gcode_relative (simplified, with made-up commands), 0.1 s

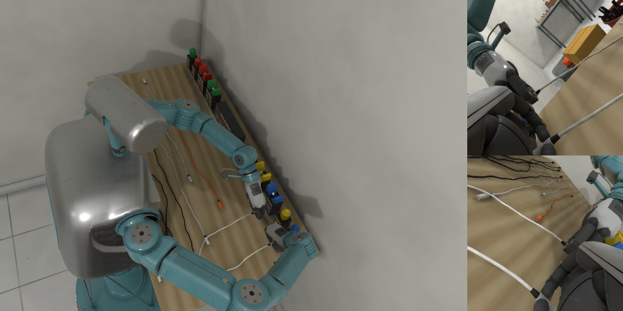R 504 -282 68, 9 1 -100, -8 100 0, 0, tips 18 36 107, 19 55 108, 6 45 62. L 504 -157 67, 12 -21 -97, 2 98 -21, 0, tips 18 -36 106, 20 -55 108, 7 -45 62. Base. Camera 28 -665 1295, 33 51 -80, 91 -41 11

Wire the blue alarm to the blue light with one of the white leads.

T1 G91 G1 X2.9 Y0.4 Z-5.1 A0.0 B0.0 C0.0 S0.1
T1 M100 (thumb) 0.1 -0.9 0.9
T1 M100 (index) 0.1 1.0 1.0
T2 G91 G1 X2.4 Y0.2 Z-5.5 A0.0 B0.0 C0.0 S0.6
T2 M100 (thumb) 0.0 -1.0 -0.9
T2 M100 (index) -0.1 1.0 -1.0
